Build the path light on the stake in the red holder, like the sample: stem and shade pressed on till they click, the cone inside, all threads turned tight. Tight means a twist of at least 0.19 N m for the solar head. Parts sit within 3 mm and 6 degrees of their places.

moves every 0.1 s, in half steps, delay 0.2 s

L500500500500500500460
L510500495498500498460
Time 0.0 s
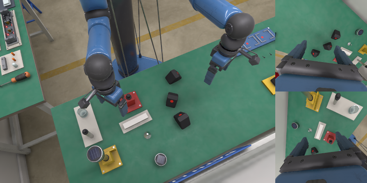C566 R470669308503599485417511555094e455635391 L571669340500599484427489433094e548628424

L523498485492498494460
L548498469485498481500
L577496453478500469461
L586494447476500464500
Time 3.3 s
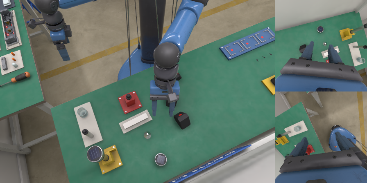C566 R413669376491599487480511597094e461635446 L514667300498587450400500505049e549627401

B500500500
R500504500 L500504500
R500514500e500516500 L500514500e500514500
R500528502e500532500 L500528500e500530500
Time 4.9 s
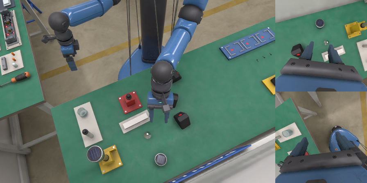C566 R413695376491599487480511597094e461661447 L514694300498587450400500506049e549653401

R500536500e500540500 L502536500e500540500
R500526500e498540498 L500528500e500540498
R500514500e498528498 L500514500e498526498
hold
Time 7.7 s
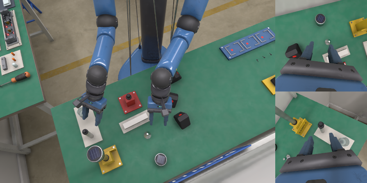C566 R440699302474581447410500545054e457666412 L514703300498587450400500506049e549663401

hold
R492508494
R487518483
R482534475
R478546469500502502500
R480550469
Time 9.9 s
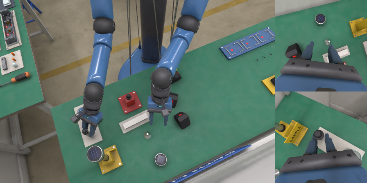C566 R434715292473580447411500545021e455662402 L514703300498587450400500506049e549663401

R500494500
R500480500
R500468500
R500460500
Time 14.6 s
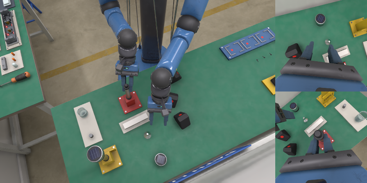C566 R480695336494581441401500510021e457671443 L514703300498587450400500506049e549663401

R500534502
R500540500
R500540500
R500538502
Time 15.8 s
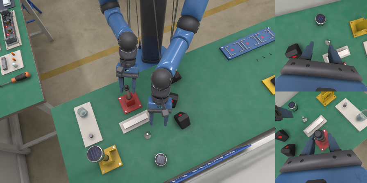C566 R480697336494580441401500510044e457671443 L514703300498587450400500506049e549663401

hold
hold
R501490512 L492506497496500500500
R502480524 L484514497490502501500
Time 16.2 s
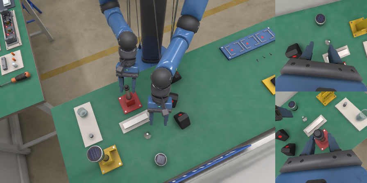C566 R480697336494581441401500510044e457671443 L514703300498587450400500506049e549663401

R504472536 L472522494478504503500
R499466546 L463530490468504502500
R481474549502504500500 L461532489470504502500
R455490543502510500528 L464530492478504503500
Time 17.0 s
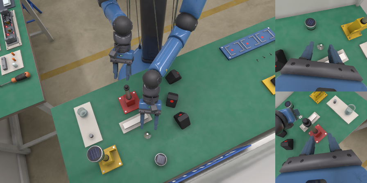C566 R467691350487581443402500522059e454670456 L503713297493571430400500510049e547664406

R402540434508528499500
R413538420508524499500
R419536421504520498500
R422534429502516500500
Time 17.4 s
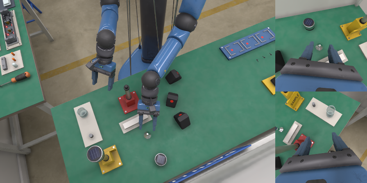C566 R445700340477585453410500544072e457671441 L502713296493571430401500510049e547664406

R433530446502514500500
R448524463500512500500
R465516476
R479508487500504500500
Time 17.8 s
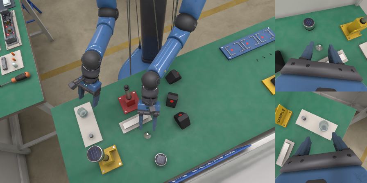C566 R429708326473586458416500554072e455670428 L502713296493571430401500510049e547664406

R490504493
hold
hold
hold
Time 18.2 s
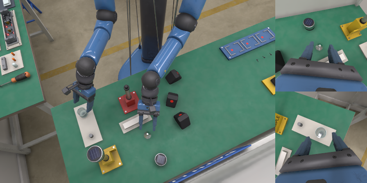C566 R424710323471587459418500557072e455670425 L502713296493571430401500510049e547664406

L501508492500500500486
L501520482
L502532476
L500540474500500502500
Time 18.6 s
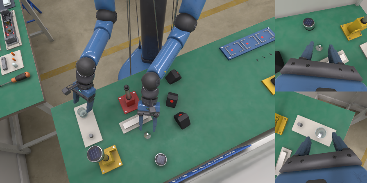C566 R425710323471586459417500557072e455670425 L502715294493571430401500510041e546663404

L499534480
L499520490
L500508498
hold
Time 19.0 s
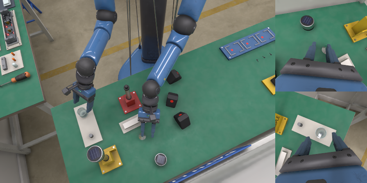C566 R425710323471586459417500556072e455670425 L502723290493571430401499510035e544661399

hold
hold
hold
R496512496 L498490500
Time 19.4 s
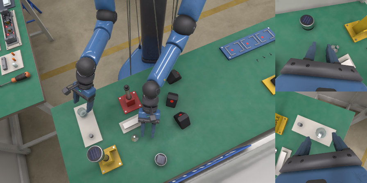C566 R425710323471586459417500556072e455670425 L502723290493571430401499510035e544661399

R493528492 L498478500500496504500
R489542483 L498472500503482520500
R487548479 L496470500506466538514
R489540483 L496472500510450557500
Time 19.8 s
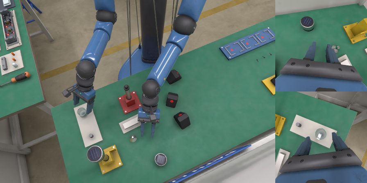C566 R423716321471586459418500557072e454669424 L502719290492571430400492504035e545661399

R493524490 L494478502514438571500
R496510496 L494484502515432575500
L494488502515432575500
L494488502517432575500
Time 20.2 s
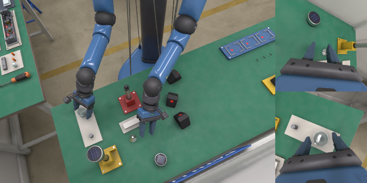C566 R421722318471586459418500557072e453669421 L501714290487572432424448460049e546662400

L494492502521430576500
L494494502521430574500
L494494500523430574500
L494496502525430572500
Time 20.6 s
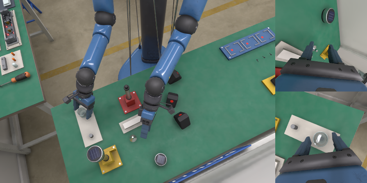C566 R421722318471586459418500557072e453669421 L499712290481573434493432427049e547662400

L494496502525430572500
L494498502527430572500
L494498502530430570500
L494498502532430570500
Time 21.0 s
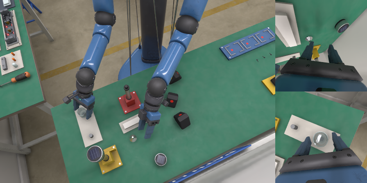C566 R421722318471586459418500557072e453669421 L498712291474573437564464432049e548662399

L494498502532430570500
L494498502534430568500
L494498502536430566500
L494498502536430566500
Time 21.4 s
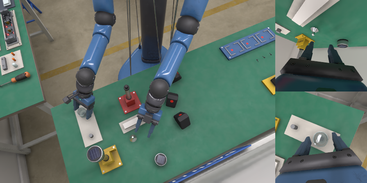C566 R421722318471586459418500557072e453669421 L496711291468574440595522476049e548662399

L494498502538430567500
L494500502540430565500
L494500502542430565500
L494500502542430565500
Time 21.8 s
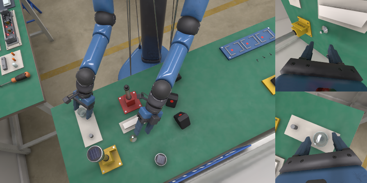C566 R421722318471586459418500557072e453669421 L495711291463573443568563536049e549661398

L496500502544430563500
L494500504546432561500
L492502503546432561500
L492502501548430561500
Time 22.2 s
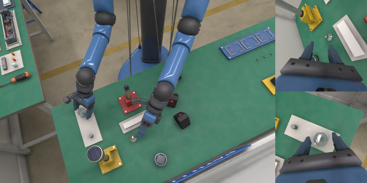C566 R421722318471586459418500557072e453669421 L494711292457573447504561579049e549661397

L494502502548434559500
L492504501543442551500
L492506501536454540500
L490504499524470526500
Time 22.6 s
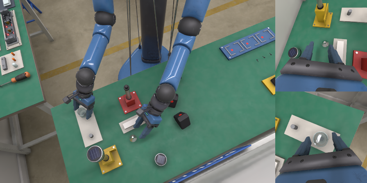C566 R421722318471586459418500557072e453669421 L492712292451571449443518580049e549660395

L490502497513484513500
L494502500
hold
L500500502500500500500
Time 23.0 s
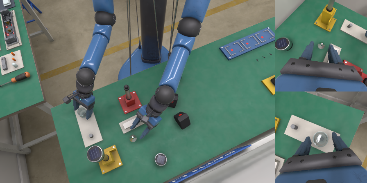C566 R421722318471586459418500557072e453669421 L490713292449571451431501572049e549659394

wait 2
R500500500498500500460
R500500500498500500460
R500500500500500500460
hold
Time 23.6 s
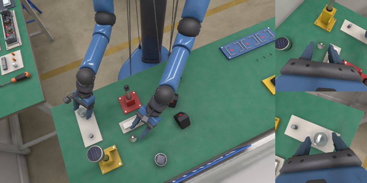C566 R421722318471586458418500557072e453669421 L490713292449571451431501572049e549660394

R500498500500500500460
R500498500500500500460
R500500502500500500460
R500500500500500500490
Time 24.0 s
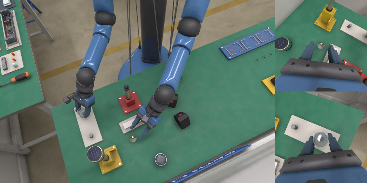C566 R421722318471586458418500557043e453669421 L490713292449571451431501572049e549660394

R500498500500500500490
R500486500500500500490
R500474500
R500464500
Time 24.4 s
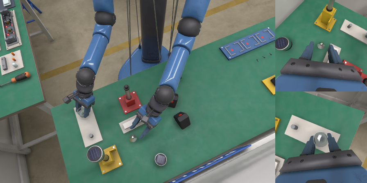C566 R421721318471586458417500556042e453669421 L490713292449571451431501572049e549660394

R502458500
R502454502
R506450504500498500500
R525440516500494500500
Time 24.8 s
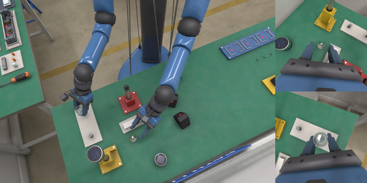C566 R421712318472586458418500557042e453669421 L490713292449571451431501572049e549660394

R548430531500492500500
R571426547500488500500 L502498500
R586424560500484500500
R592424566502482500500
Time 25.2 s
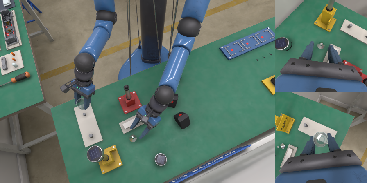C566 R431697325474586456414500551042e456670426 L490713292449571451431501572049e549660394

R592426566502482500500
R594430562500480500500
R596432558500476500500
R601438551502472498500
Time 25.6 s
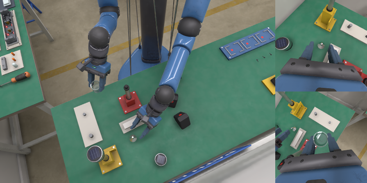C566 R452681339480586453408500538042e458671435 L490713292449571451431501572049e549660394

R602450541502472498500
R591466526500474500500
R575480515500478500500
R554490507502484498500
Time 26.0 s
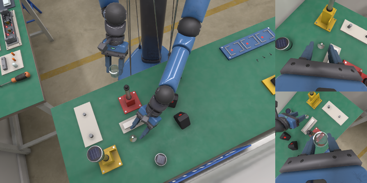C566 R473669348490586450402499519042e460671435 L490713292449571451431501572049e549660394

R532496502500490498500
R514498501500494500500
hold
hold
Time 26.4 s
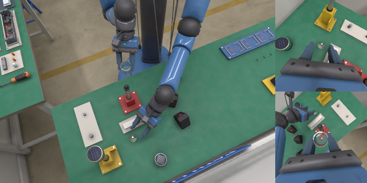C566 R481668349495586450401500510042e461671433 L490713292449571451431501572049e549660394

R500500500
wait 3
R499498484
R496498466500502500500
R495500446500502498500
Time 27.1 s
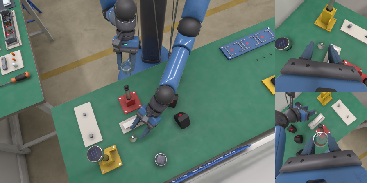C566 R481668349495586450400500510042e461670432 L490713292449571451431501572049e549660394

R494504435
R495512452
R498520476
R499520492
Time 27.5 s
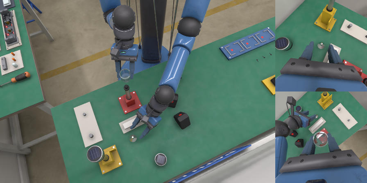C566 R480669337495587450401500511042e463669424 L490713292449571451431501572049e549660394

R500516500
R502516502
R502514500 L500500500
R500508500
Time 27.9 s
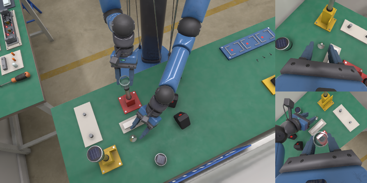C566 R480673335495586450401500511042e463670426 L490713292449571451431501572049e549660394

hold
hold
hold
hold
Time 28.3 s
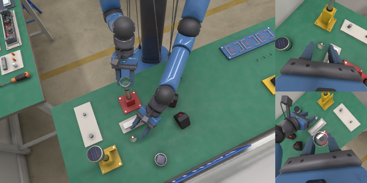C566 R480675335495586450401500511042e462670426 L490713292449571451431501572049e549660394

R500508500
R500518500
R500522500
R500528502
R500534500
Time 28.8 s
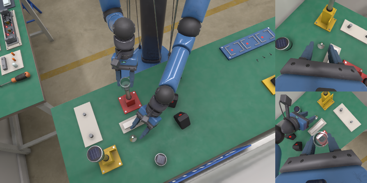C566 R480676335495586449401500511042e462670428 L490713292449571451431501572049e549659394

R500538498
R500540498
R498538498
R498528498
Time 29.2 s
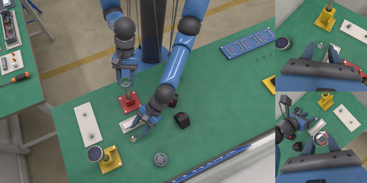C566 R480676335494585447401500511042e462670429 L490713292449571450431501572049e549659394

R498516498508500499520
R500510498
R500506500
hold
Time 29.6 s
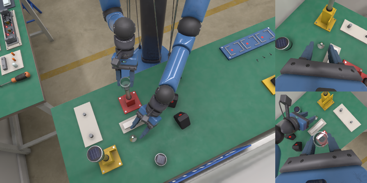C566 R480676334495586449401500511042e462670427 L490713292449571451431501572049e549660394

hold
hold
R500498500
hold
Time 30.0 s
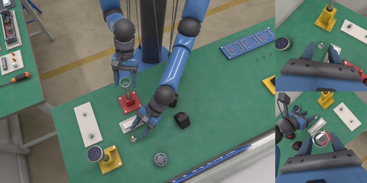C566 R480677335495587450401500511062e462670427 L490713292449571451431501572049e549660394

hold
hold
R502488506 L488508493500502500486
R501472512 L477518487
R501456516 L471530482
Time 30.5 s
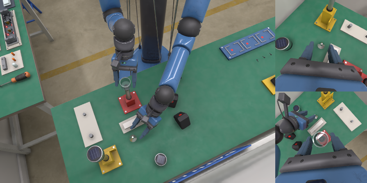C566 R480676335495587450401501511062e462670427 L489714291449571451431501572049e548659393

R497448518 L469540482502502502500
R482452507500508498500 L477536485
R462464492498520494516 L491524491500500500500
R438480474499538490500 L498512498
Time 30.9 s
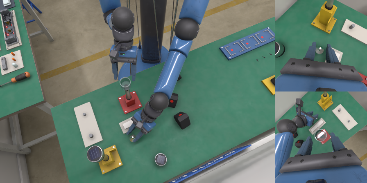C566 R478666338494587450401501513062e463669423 L483722287448571452432499573035e543652384

R412496460497556484500
R399514455494570476500
R396528457492578471500
R406534464490574473500
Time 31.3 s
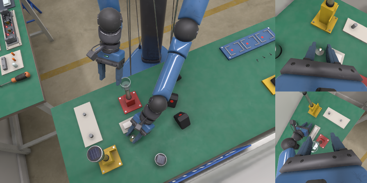C566 R460665330486587452415515551077e461668417 L483723287448571452432500573035e542651383

R420536471489562477500
R435534476491546483500
R451528479495532490500
R467520486498518496500
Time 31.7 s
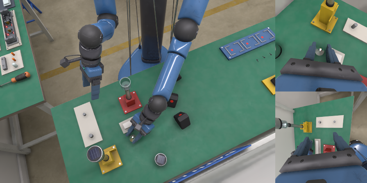C566 R442672323479586454451532581078e456667415 L483723287448571452432500573035e542651383

R481510491498508500500
R490504493498504500500
hold
hold
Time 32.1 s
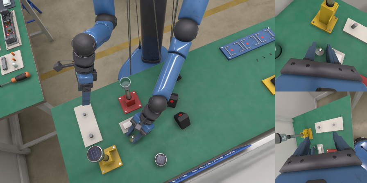C566 R437675321477586455460534585078e455667414 L483723287448571452432500573035e542651383

hold
hold
L500500500500500500473
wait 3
L500498500
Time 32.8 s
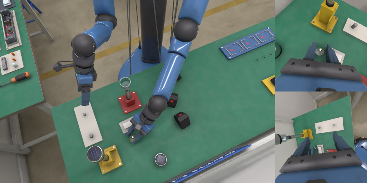C566 R437675321477586455460534585078e455667414 L483723287448571452432500573033e542651383

hold
L500498500
L500486500
L500468502
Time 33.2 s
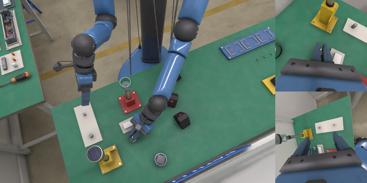C566 R437675321477586455460534585078e455667414 L483723287448571452432500573011e542651383

L502442504
L505420512
L514406527
L521402543
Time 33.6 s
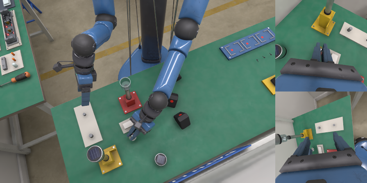C566 R437675321477586455460534585078e455667414 L483711288448571452432500573011e545655389

L526400558
L530400568500502500500
L531402576500504500500
L529406584500506500500
